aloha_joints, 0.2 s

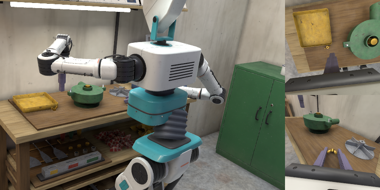R joints -23 45 -7 123 -122 26 -24, 438 -190 28, 71 55 -44, 61 -79 0, 43. L joints 83 39 -77 86 -96 99 41, 523 221 139, 0 0 -100, -9 -100 0, 0. Torso joints 314. Base. Camera -802 1047 708, 63 -70 -34, -71 -70 12
[1.454, 0.681, -1.336, 1.504, -1.675, 1.722, 0.715, 0.00, -0.395, 0.787, -0.126, 2.148, -2.123, 0.453, -0.423, 0.33, 0.314, 0.000, 0.000, 0.000]

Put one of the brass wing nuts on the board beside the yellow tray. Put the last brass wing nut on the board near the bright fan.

[1.454, 0.681, -1.336, 1.504, -1.675, 1.722, 0.715, 0.00, -0.396, 0.787, -0.123, 2.151, -2.124, 0.456, -0.420, 0.30, 0.314, 0.000, 0.000, 0.000]
